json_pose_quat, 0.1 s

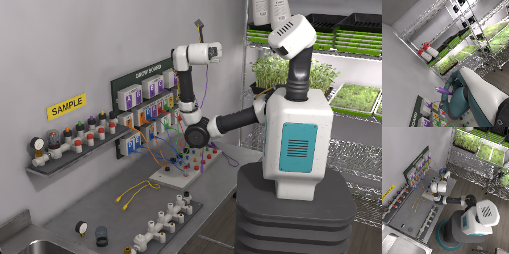R 308 -434 614, 50 -83 -24, -85 -52 0, 1, tips 17 35 106, 19 55 108, 6 45 62, -10 44 56, -22 42 51. Base. Camera 150 1141 975, 12 -91 -40, -99 -13 0
{"arm": {"position": [0.308, -0.434, 0.614], "rotation": [0.302, 0.686, -0.386, 0.537], "gripper": 0.001, "thumb": [0.017, 0.035, 0.106], "index": [0.019, 0.055, 0.108], "middle": [0.006, 0.045, 0.062], "ring": [-0.010, 0.044, 0.056], "little": [-0.022, 0.042, 0.051]}, "base": [0.000, 0.000, 0.000]}

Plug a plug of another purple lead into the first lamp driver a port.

{"arm": {"position": [0.292, -0.396, 0.595], "rotation": [0.297, 0.696, -0.399, 0.518], "gripper": 0.000, "thumb": [0.022, 0.058, 0.090], "index": [0.024, 0.034, 0.092], "middle": [0.006, 0.045, 0.061]}}
